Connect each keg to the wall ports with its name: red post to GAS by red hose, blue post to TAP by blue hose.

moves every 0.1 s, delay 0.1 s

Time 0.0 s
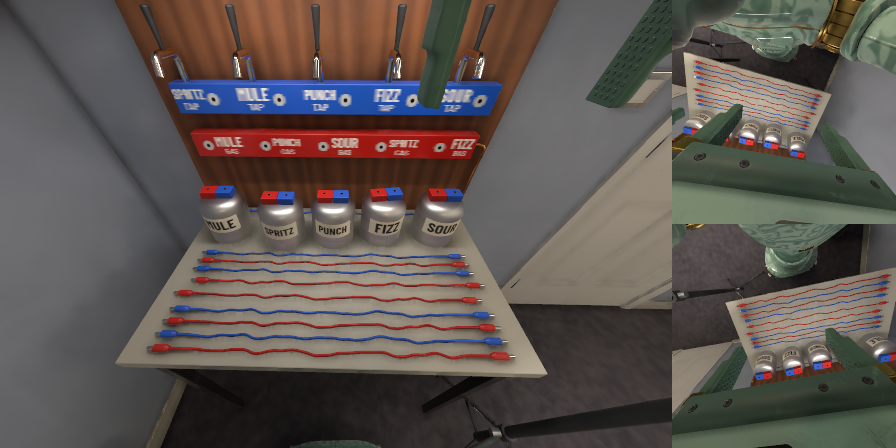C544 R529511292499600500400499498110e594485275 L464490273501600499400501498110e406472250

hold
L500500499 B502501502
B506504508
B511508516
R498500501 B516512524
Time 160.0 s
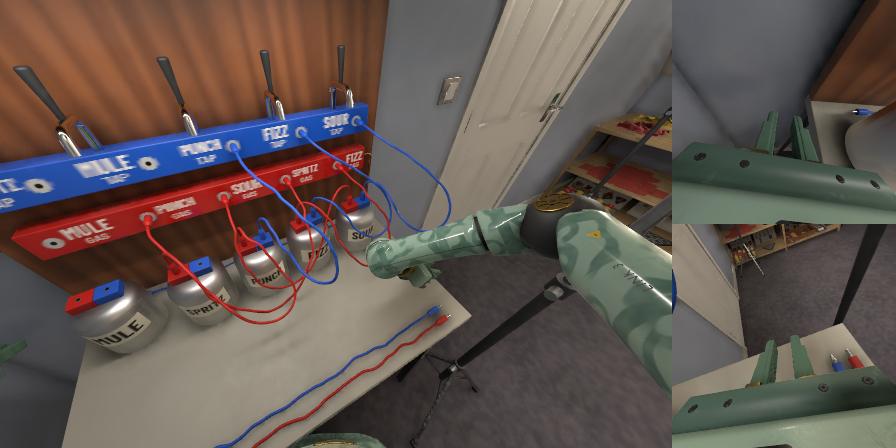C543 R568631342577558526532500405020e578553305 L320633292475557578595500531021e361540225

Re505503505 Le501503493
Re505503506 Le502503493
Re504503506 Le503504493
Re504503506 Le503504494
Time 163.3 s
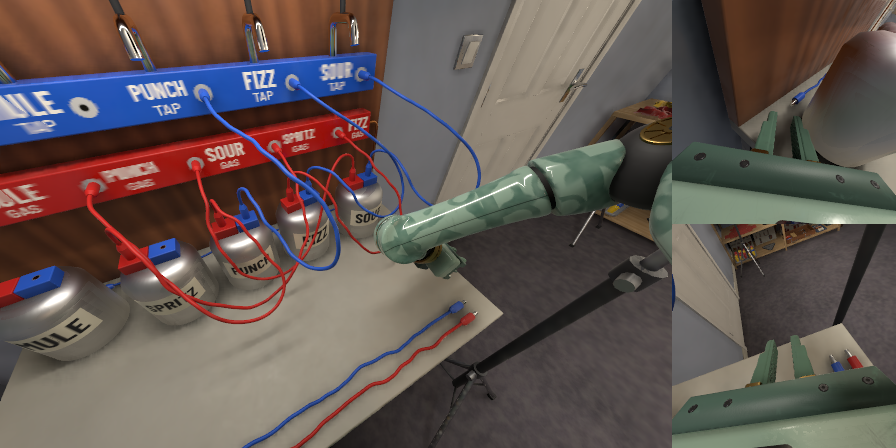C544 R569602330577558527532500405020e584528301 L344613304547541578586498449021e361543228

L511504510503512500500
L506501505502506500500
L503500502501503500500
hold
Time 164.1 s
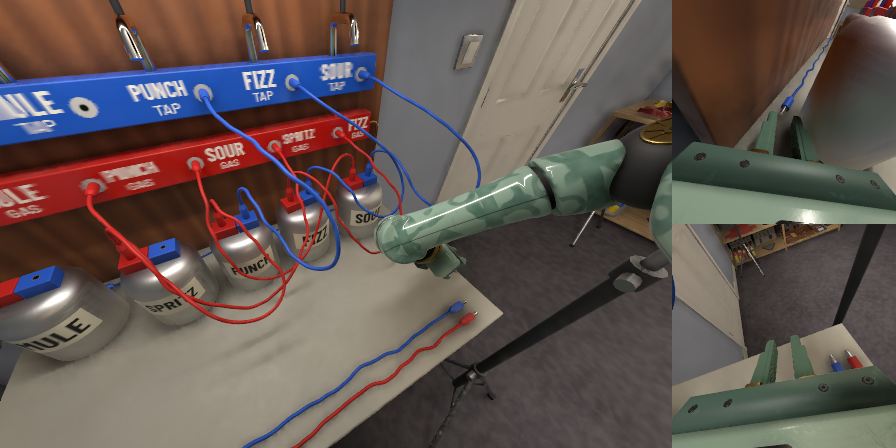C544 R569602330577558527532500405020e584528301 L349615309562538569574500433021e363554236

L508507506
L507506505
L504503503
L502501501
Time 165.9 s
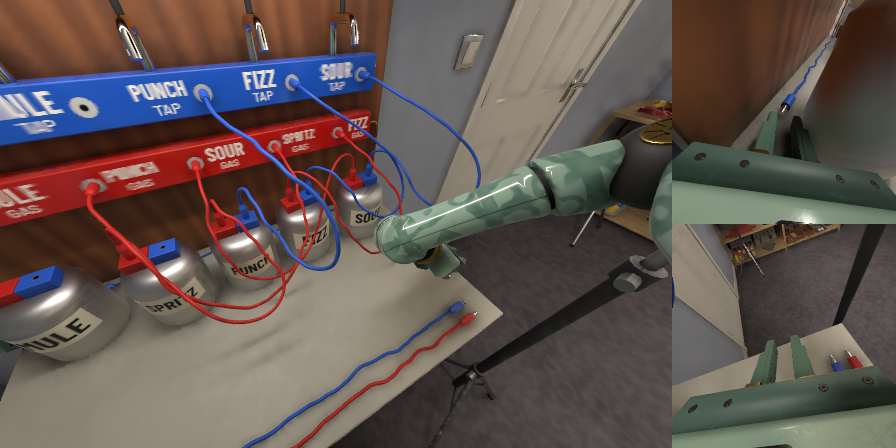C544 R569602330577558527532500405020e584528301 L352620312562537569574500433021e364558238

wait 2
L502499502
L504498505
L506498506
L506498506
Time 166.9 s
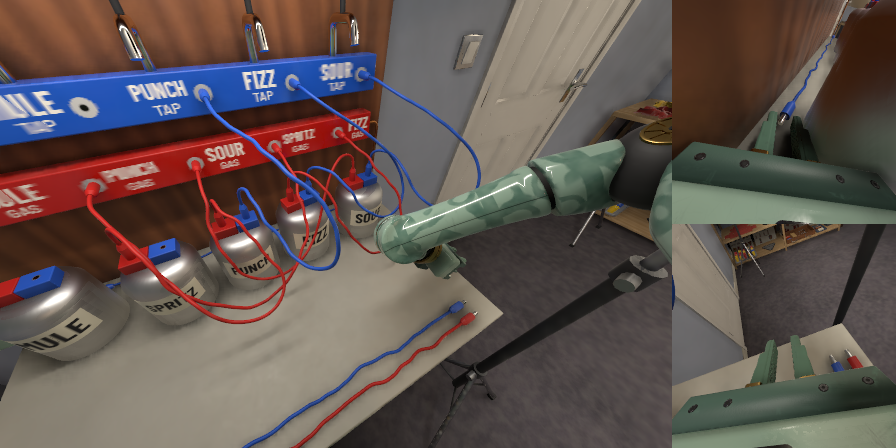C544 R569602330577558527532500405020e584528301 L355619316562538569574500433021e364557238

hold
hold
hold
hold
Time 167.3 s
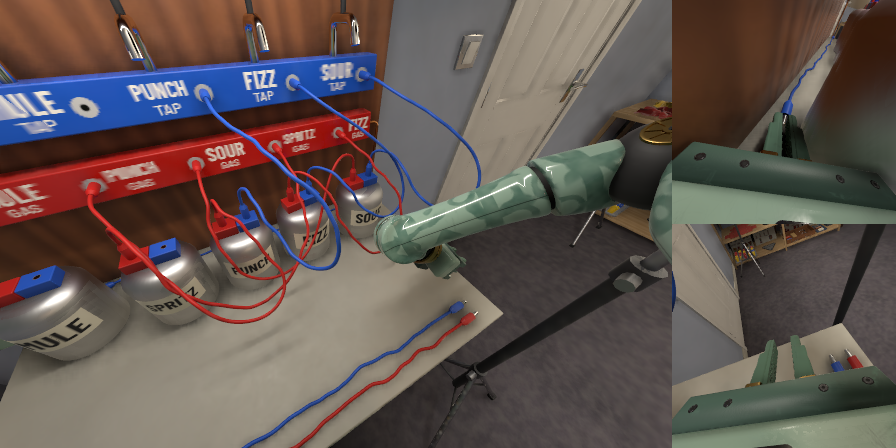C543 R569602330577557527532500405020e584528301 L355619316563537569574500433007e364557238

hold
L497500496
L492500491499499500500
L488500485499498500500
L486500481500497500500
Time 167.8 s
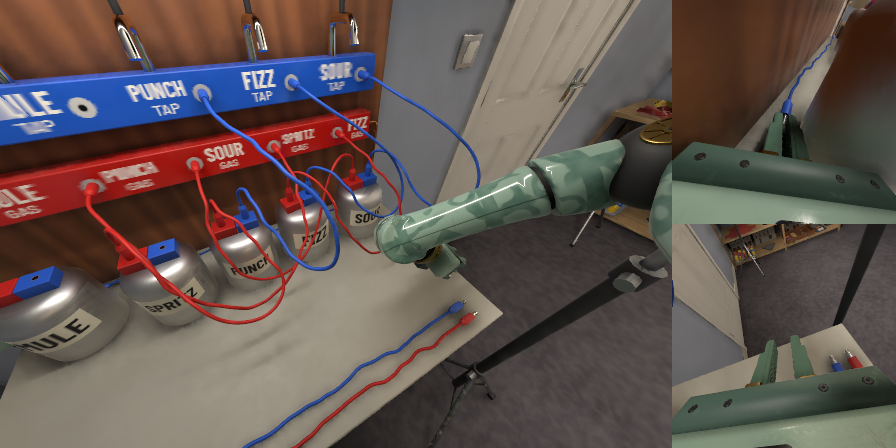C544 R569602330577558527532500405020e584528301 L353619313562538569574500433007e364557238

L486500480500496500500
L486500480500496500500
L486500480500496500500
L486500480500495500500
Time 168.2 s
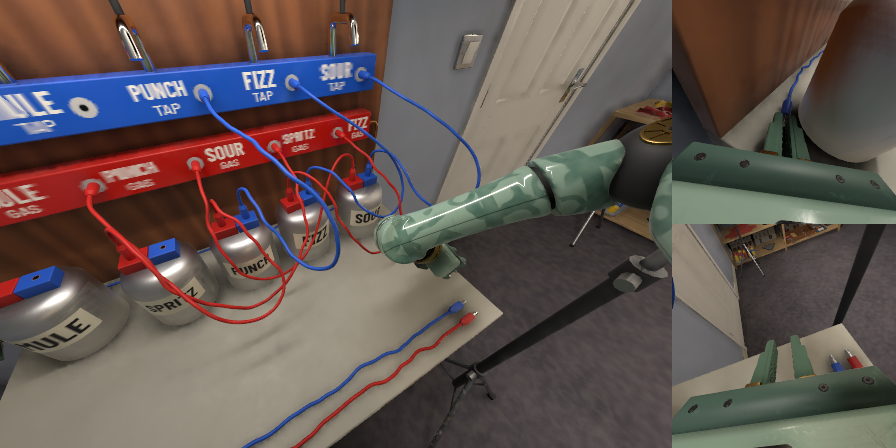C544 R569602330577558527532500405020e584528301 L347619305558538572578500437007e363555234

L487499482500496500500
L489499485500497500518
L494500491500498500500
hold
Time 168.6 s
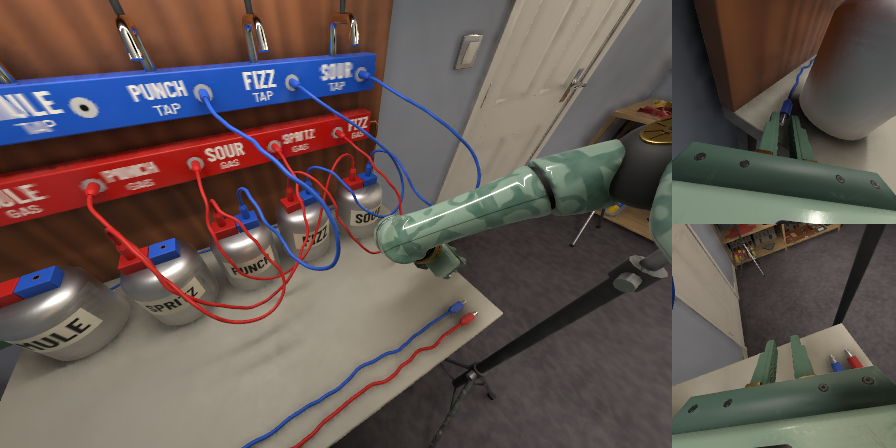C544 R569602330577558527532500405020e584528301 L342619298554538575581500442025e362553232

hold
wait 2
L501499501499500501500
L502499502498500502500
L502500502497501503500
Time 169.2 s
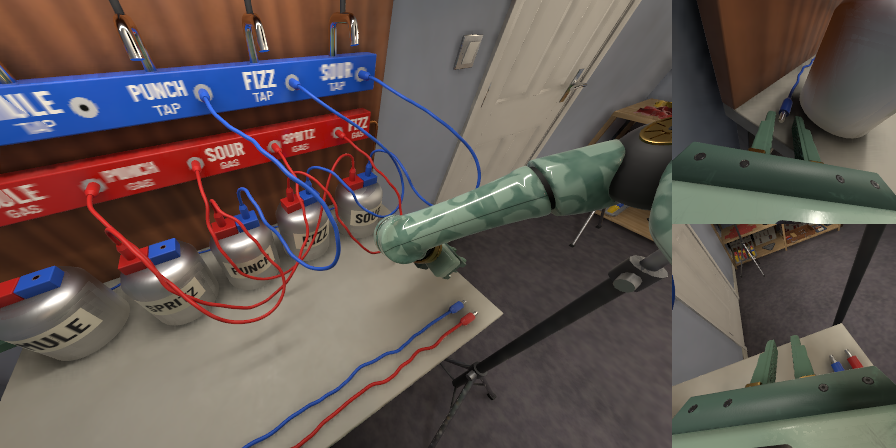C544 R569602330577558527532500405020e584528301 L342619298553538575582500442025e362552231

L503500502496501502500
L502500503496500502500
L502499503497500503500
L502499502497500503500
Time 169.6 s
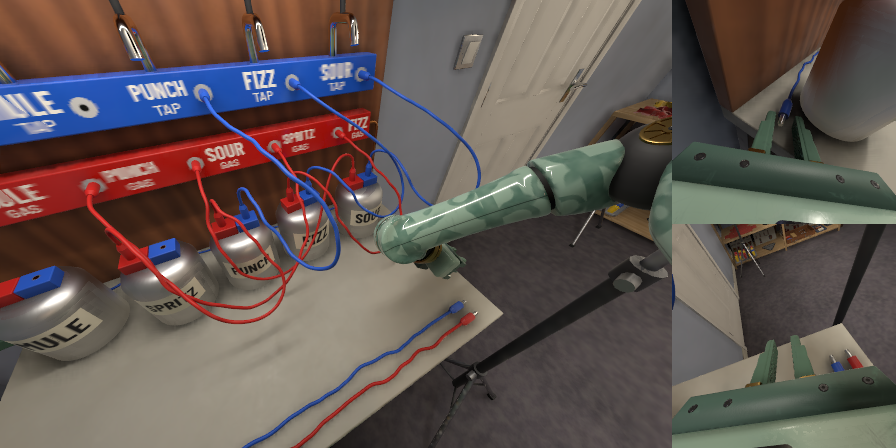C544 R569602330577558527532500405020e584528301 L343620300553544573581500442025e362550231

L503500502497501502500
L502500503497501502500
L502499503497500502500
L502499503497500503500
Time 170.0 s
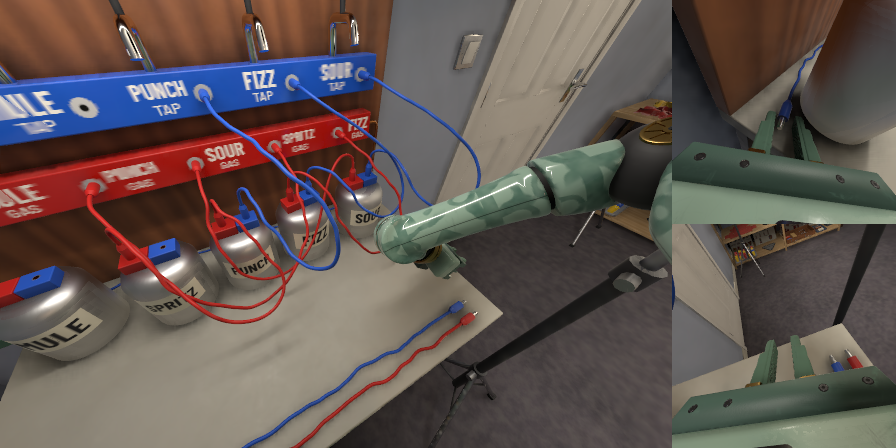C544 R569602330577558527532500405020e584528301 L344620301552549570581500441025e361547230

L503499502497500503500
L503500503497501502500
L502500503496501502500
L502500503496500503500
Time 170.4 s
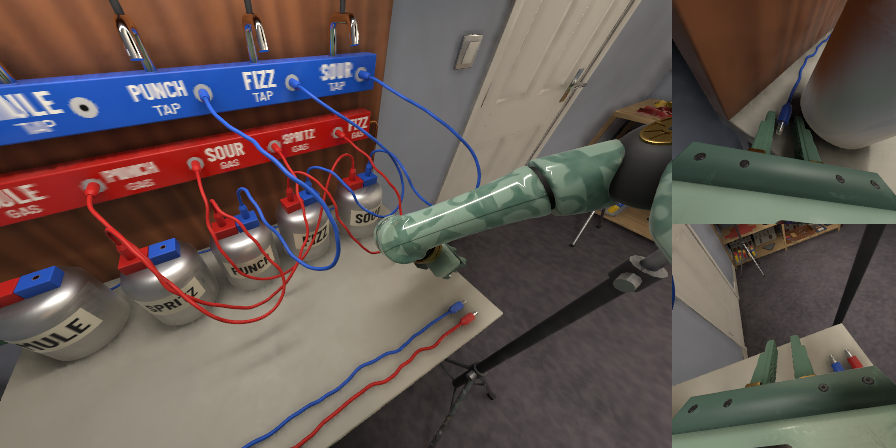C544 R569602330577558527532500405020e584528301 L345620302550554568580500441025e361545229

L502499502497500503500
L503499502497500502500
L502499502497501502500
hold
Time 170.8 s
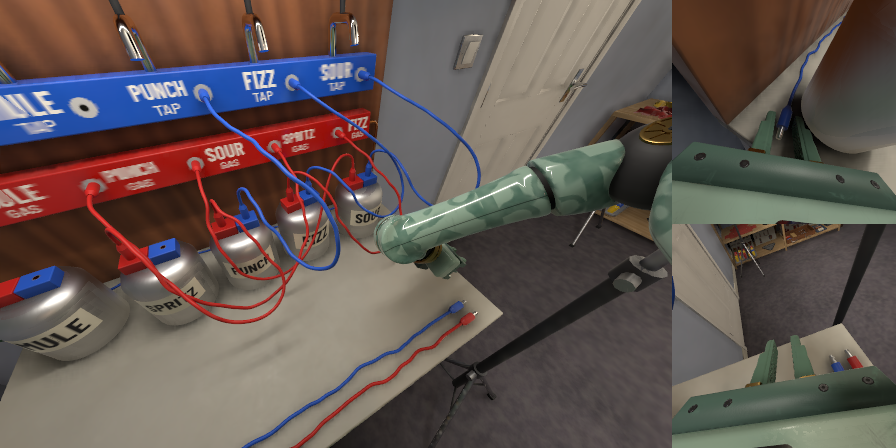C544 R569602330577558527532500405020e584528301 L346620303548559565580500440025e361543229

hold
hold
L500500500500500500475
hold
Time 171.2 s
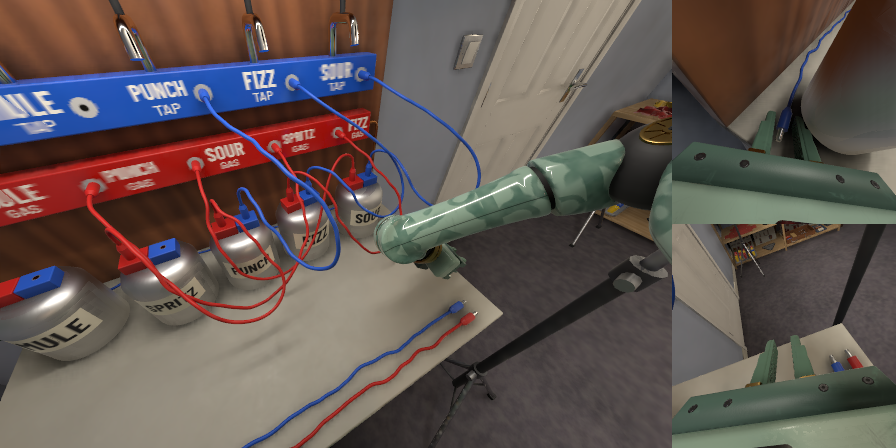C544 R569602330577558527532500405020e584528301 L346620304548560564580500440025e361543229

hold
hold
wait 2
L495496492
L489493484500499500500
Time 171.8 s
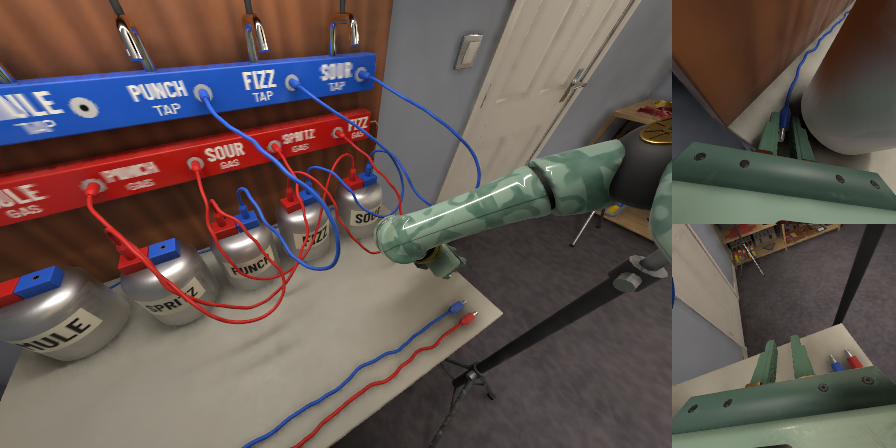C544 R569602330577558527532500405020e584528301 L346620304548560564580500440015e361543229

L484489478500498500500
L483489478500495500500
L483489482500489500500
L486491487501484500500
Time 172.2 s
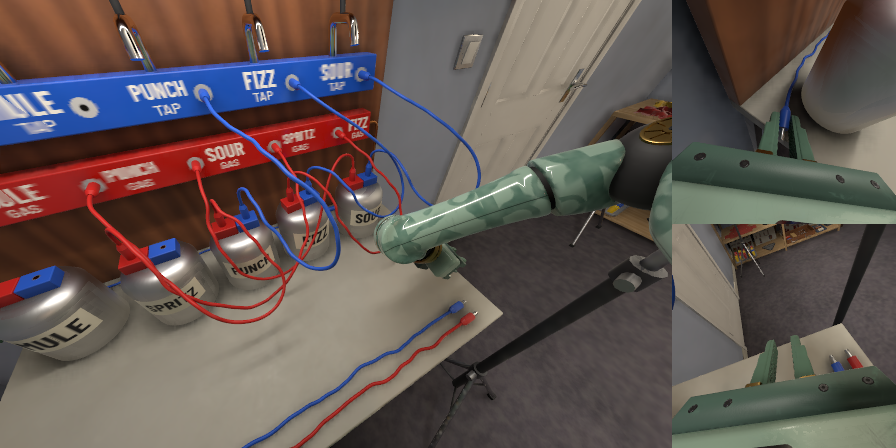C544 R569602330577558527532500405020e584528301 L339616295544560566583500444014e361539226

L487491490501482500500
L487491490501481500500
L486491489501480499500
L486491489501480499500e504483483
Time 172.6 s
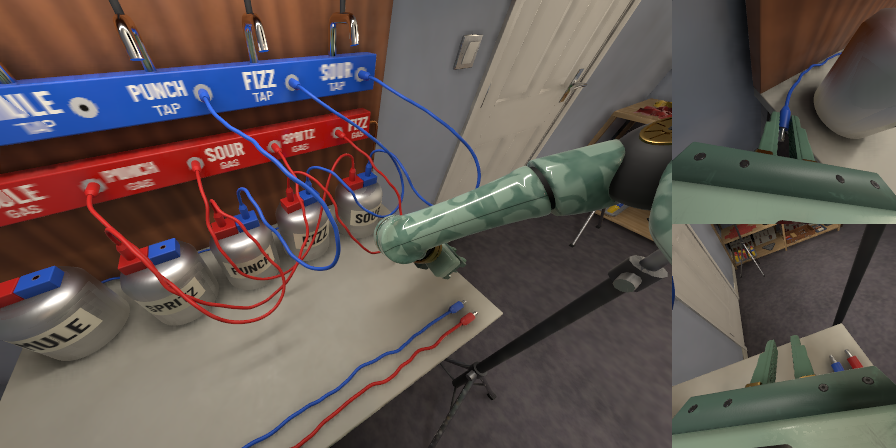C544 R569602330577558527532500405020e584528301 L334612291525559576595501468014e362529221

L486491489501480500500
L486491489501480500500
L486492488501480500500
L486492488501481500500
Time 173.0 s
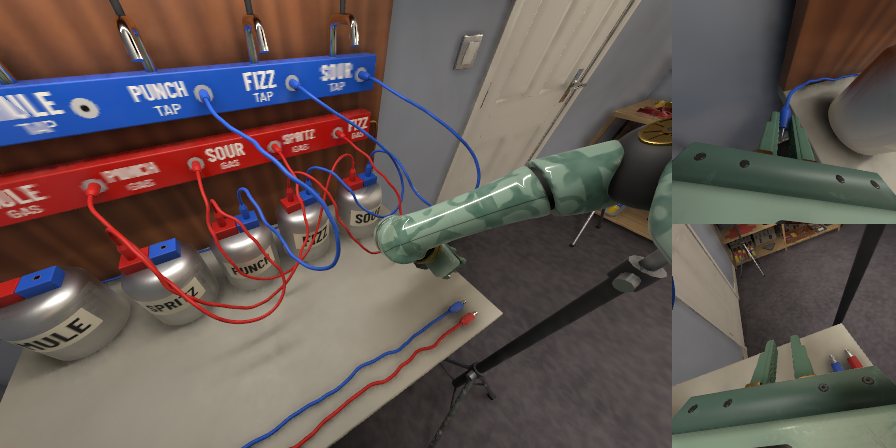C544 R569603330577558527532500405020e584528301 L328609286502558581600501497014e363523214

L486491488501481500500
L487491488500482500500
L490493490500485500500
L493495493500489500500
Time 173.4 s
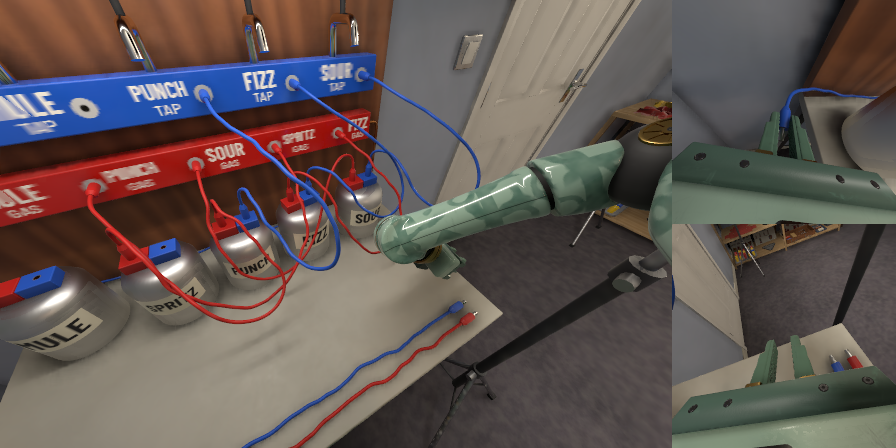C544 R569603330577558527532500405020e584528301 L322605281480558579597501524014e366519207

L496497497501494500500
L499499499
hold
L500499500500500500500
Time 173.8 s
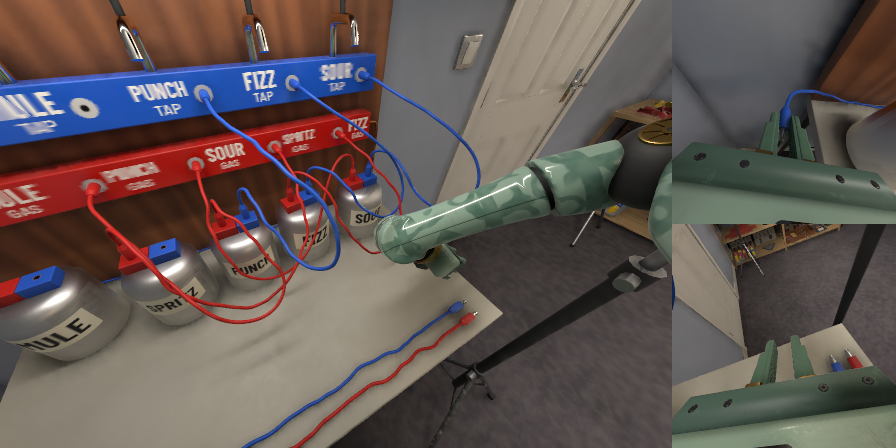C544 R569602330577558527532500405020e584528301 L321605280474557578595500531014e367519203

hold
hold
R500500500 L500500500
Re500501500 Le499502497
R500501500e499500499 Le498502497
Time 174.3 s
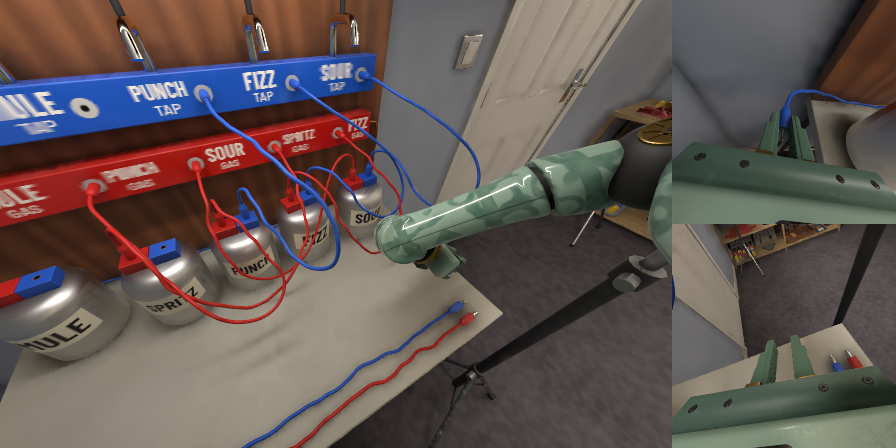C544 R569603330577558527532500405020e584528301 L321605280474557578595500531014e367519204

Re498499498 L500500499e497500498
Re498499497 Le496498500
Re498499496 Le495497501
Re498499495 Le495497501
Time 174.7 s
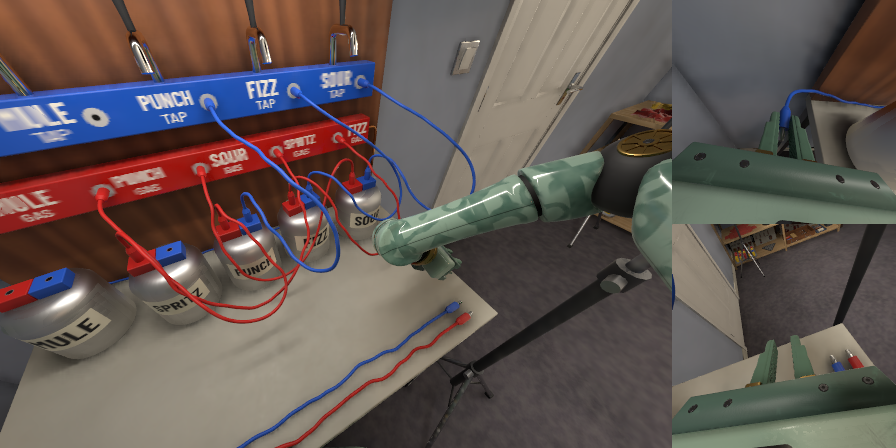C544 R569608333578557526532500405020e583532303 L321610282475557578595500531014e366524205

Re498499495 L500500500e495497502
Re497498495 L500500500e495496503
Re497498494 Le495495505
R500500500e496497493 Le496494507
